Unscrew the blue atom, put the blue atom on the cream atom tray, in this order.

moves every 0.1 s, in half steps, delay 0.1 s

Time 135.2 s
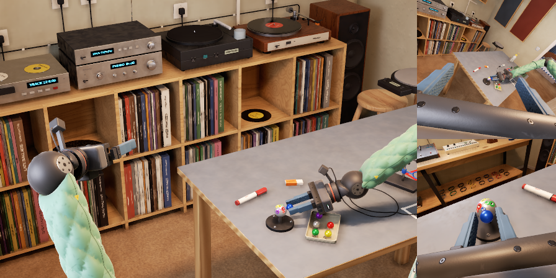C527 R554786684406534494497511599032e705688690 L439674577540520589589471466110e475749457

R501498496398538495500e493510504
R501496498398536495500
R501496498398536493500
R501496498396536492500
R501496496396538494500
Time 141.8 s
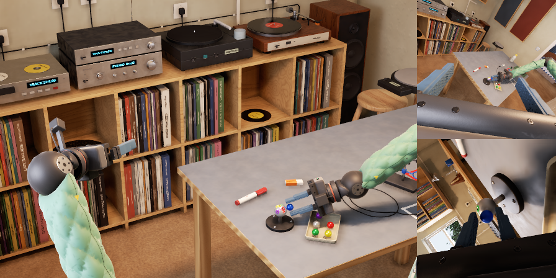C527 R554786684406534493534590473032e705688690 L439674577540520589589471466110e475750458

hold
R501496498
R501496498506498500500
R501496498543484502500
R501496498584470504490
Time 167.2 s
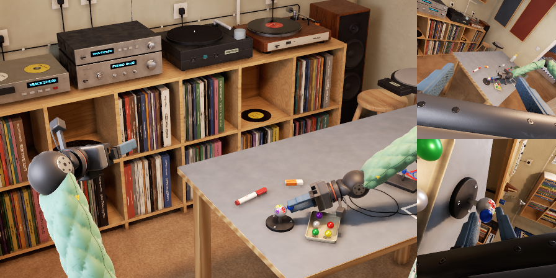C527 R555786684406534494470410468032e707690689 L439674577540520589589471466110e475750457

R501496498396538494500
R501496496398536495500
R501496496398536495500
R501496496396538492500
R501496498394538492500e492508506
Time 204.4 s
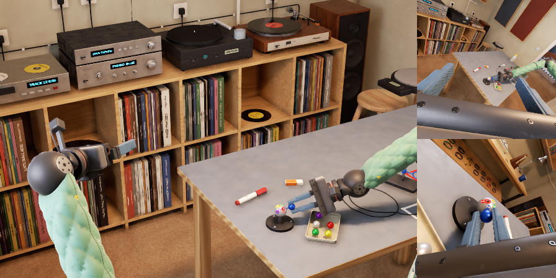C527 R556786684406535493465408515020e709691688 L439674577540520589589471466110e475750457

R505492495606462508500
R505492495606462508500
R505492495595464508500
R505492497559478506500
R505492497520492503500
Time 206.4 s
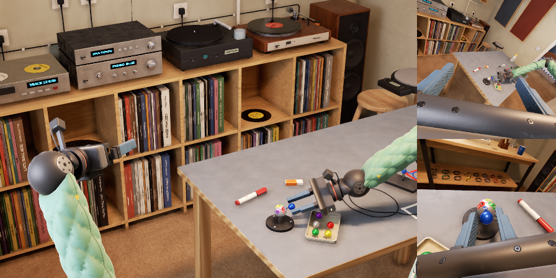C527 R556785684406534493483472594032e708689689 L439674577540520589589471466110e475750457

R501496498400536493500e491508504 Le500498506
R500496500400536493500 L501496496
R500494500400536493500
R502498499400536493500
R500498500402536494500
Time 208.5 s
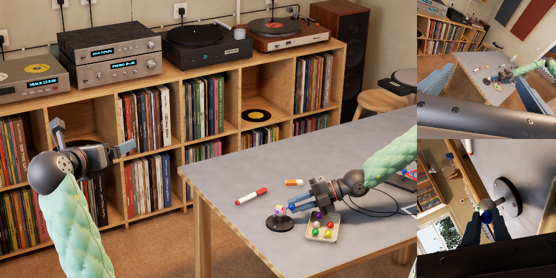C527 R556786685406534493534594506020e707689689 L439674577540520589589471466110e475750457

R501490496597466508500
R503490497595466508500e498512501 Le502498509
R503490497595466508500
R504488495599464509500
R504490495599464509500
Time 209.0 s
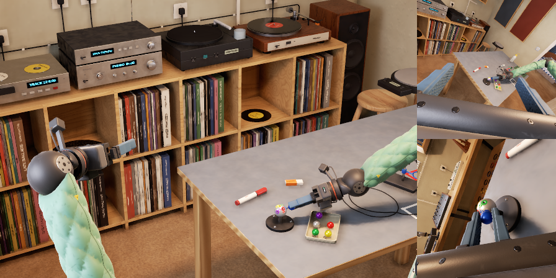C527 R556785684406535494513551585020e708689689 L439674577540520589590471466110e475749457

R504490495597464510500
R504490495595464510500
R504490493595466508500
R506492493595466508500e498510501 Le499498510
R504494495593466507500
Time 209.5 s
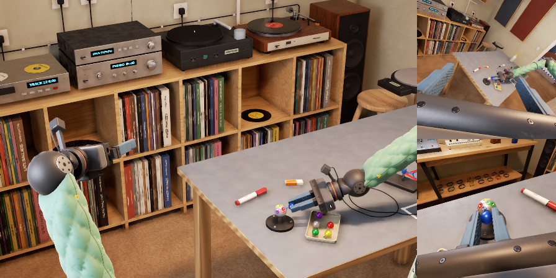C527 R556784684406534494481464592020e710690688 L439674577541520589589471466110e475749457

R501498496571474505500
R499500496532488503500
hold
hold
hold
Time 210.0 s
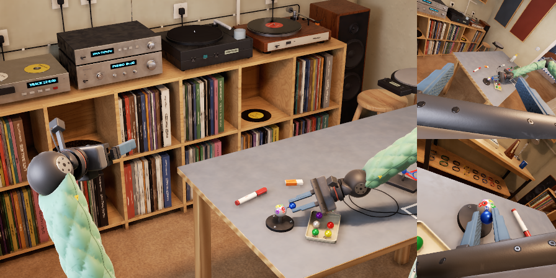C527 R556785683406533494471431566020e710690688 L439674577540520589589471466110e475750457

hold
hold
R504496495
hold
hold
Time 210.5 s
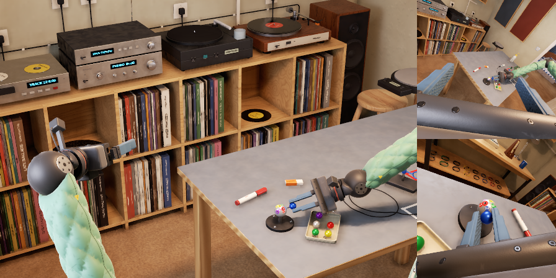C527 R557785683406533494471431566020e710690688 L439674577540520589589471466110e475749457

R502494499
R513492499
R527488499499502498500
R537486500489510493500
R541486501482516491500
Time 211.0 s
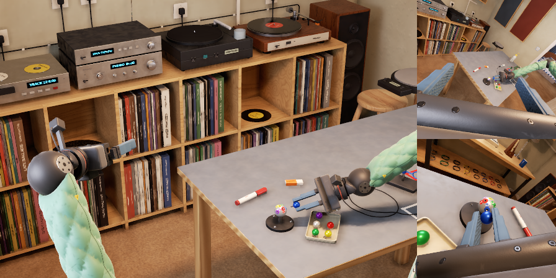C527 R562783684407536495472434570020e715688685 L439674577540520589589471466110e475749457

R544490500478520490500
R546492500474522489500
R548492499473522486500
R548492499475522487500e526478480
R546494498477522487500e514468487
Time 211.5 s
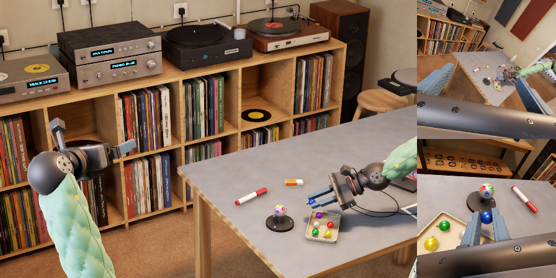C527 R574781684411546504481456588020e726683678 L439674577540520589589471466110e475749457

R548498501477522487500e502456494
R548498499475522487500e492446498 L501498496
R550498499474522489500e488442499
R549500497474522489500e488444499
R551502497475522487500e486450498
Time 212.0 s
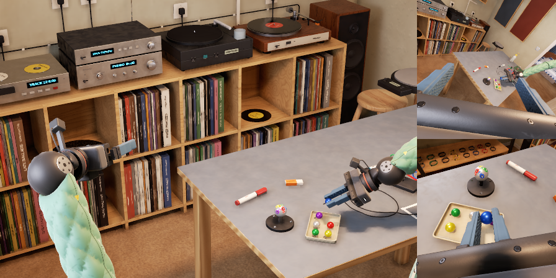C527 R587782684419558510497479598020e728667674 L439674577540520589589471466110e475750457

R548504499475520487500e485450500
R546504498477520487500e481456501
R540506497480518490500e481466503
R532504498486514492500e484474504
R519500499491508495500e486484506
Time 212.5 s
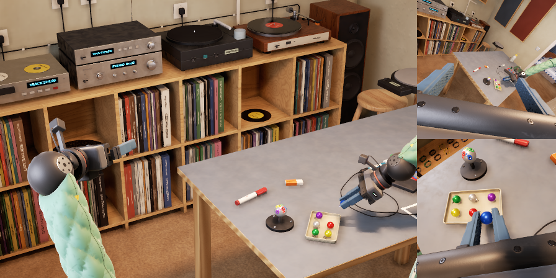C527 R598784685427568510513498599020e726656672 L439674577540520589589471466110e475750457

R507498498
hold
hold
R494502498500500500509
R486508498
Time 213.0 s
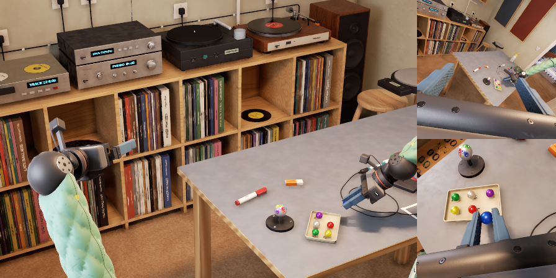C527 R598784685428568510514500599020e725655673 L439674577540520589589471466110e475749457

R477516500
R473520501
R475524501502500501509
R481526503
R483526502
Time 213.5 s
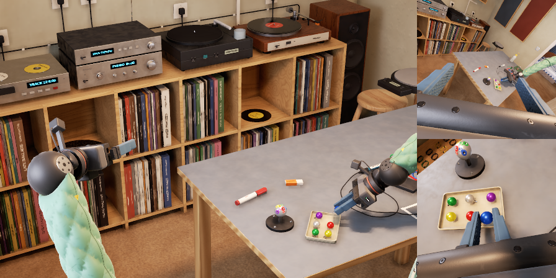C527 R591791686427568510514500599021e718661680 L439674577541520589589471466110e475749457

R490526499
R494524500
R498518501
R500512500
R501506498
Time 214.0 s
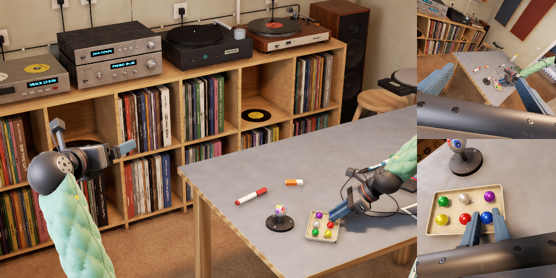C527 R589797686427568510514500599021e715667683 L439674577540520589589471466110e475749457

R501502498
hold
hold
hold
hold
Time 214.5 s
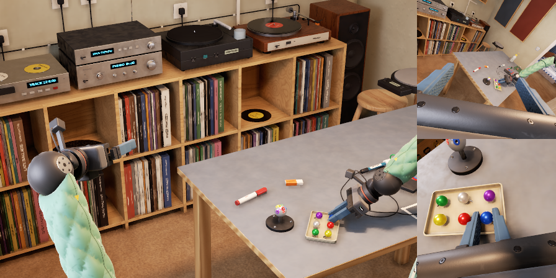C527 R589798686427568510514500599021e715668683 L439674577540520589589471466110e475749457

hold
R502498501
hold
hold
hold
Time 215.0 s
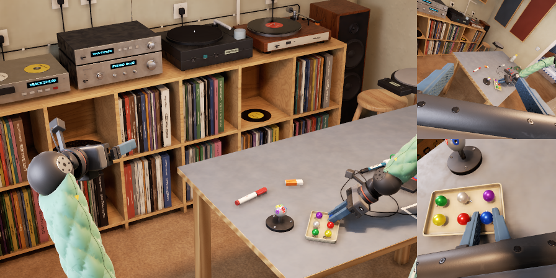C527 R589798686427568510514500599021e715668683 L439674577540520589589471466110e475749457

R502498499
R502500499500500500510
R502500499500500500504
R501496498
R503490497
R507482498
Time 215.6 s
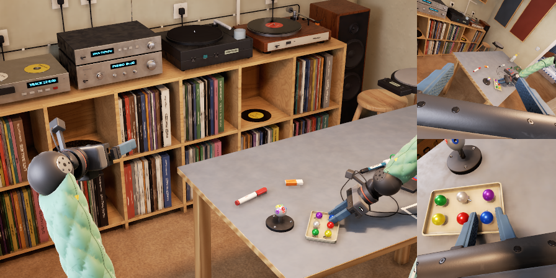C527 R589798686427568510514500599025e715667683 L439674577540520589589471466110e475750457

R509474496
R510466494
R516452494
R524434496500500500529
R533418494
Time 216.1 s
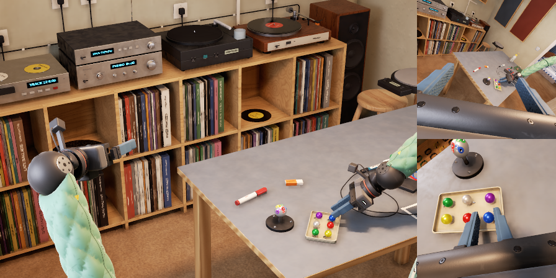C527 R592789686428568511514500599025e719657678 L439674577540520589589471466110e475750457

R537410494500500500540
R540408490500498500531
R539414492500498500539
R535428495
R528444495
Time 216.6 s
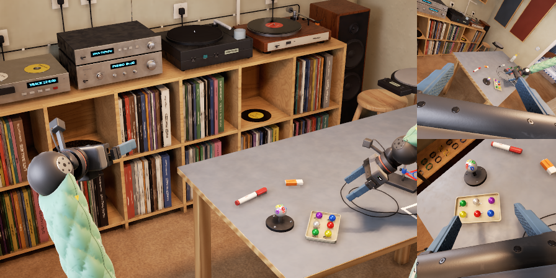C527 R601767685428568510514500599110e731639661 L439674577540520589590471466110e475749457

R516468496
hold
hold
R501496498
L502496494
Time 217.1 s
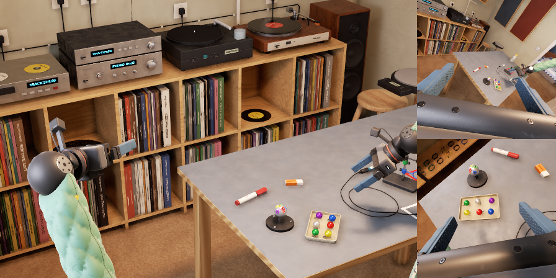C527 R604761684428568510514500599110e734637657 L439674577541520589589471466110e475749458

hold
hold
hold
hold
hold
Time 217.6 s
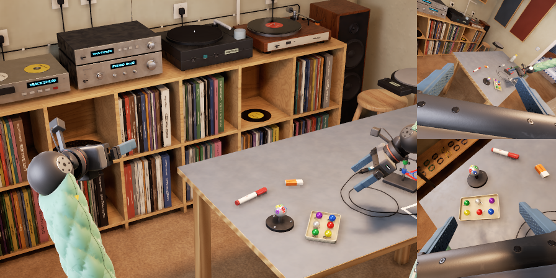C527 R604761684428568510513500599110e734636657 L439674577540520589589471466110e475749457

hold
hold
hold
hold
hold
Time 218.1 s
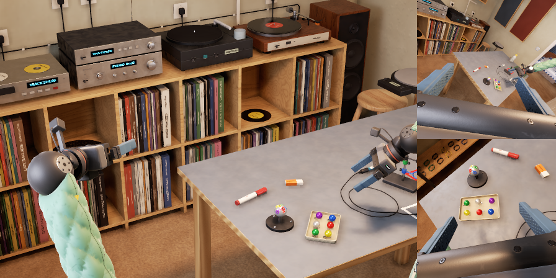C527 R604761684428568510513500599110e734636657 L439674577540520589589471466110e475749457

done
